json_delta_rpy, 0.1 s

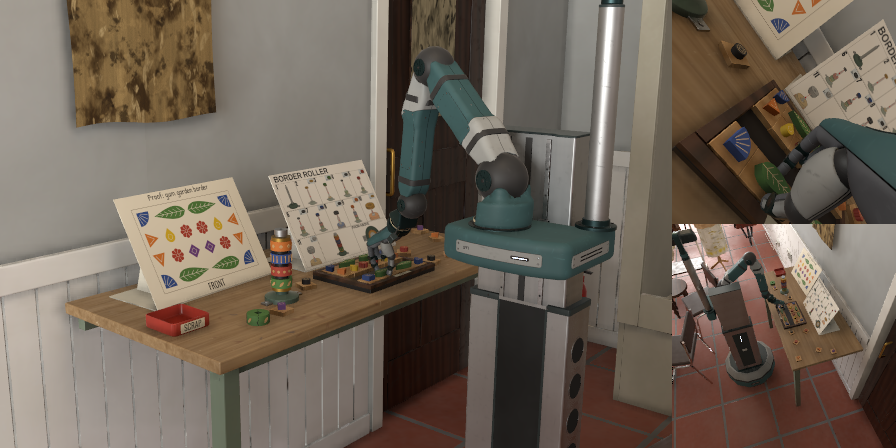R -65 -424 40, -22 -1 -98, -1 -100 1, 15, tips 15 27 124, 15 68 126, 7 45 65. Base. Camera 1671 917 674, -73 -64 -23, -66 75 0

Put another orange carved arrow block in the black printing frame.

{"arm": {"position": {"x": 0.0, "y": -0.1, "z": 3.0}, "grip": 0.16, "middle": {"middle_x": 0.0, "middle_y": 0.0, "middle_z": 1.3}}}
